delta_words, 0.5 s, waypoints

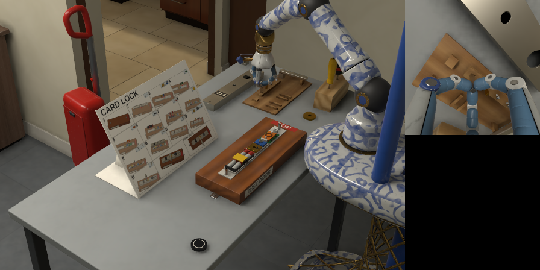R 235 1101 1963, 0 100 0, 41 0 91, 5, tips 0 -10 132, 10 5 132, -9 5 132. Base. Camera 1151, 0 56 83, 100 0 0

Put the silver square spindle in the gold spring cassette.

R up 19 near 1 close 5t500503498i495498497m506497496 B500500500
